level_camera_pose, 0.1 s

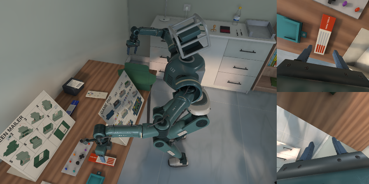R -72 906 1490, -17 98 0, -86 -15 -49, 60. L -195 977 546, 1 100 -1, 19 1 98, 70. Base. Camera 1048, -1 68 73, 100 1 0
R482727622483598500414485451060 L451744386501600499519501598070 B500500500

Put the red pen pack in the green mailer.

B508513487
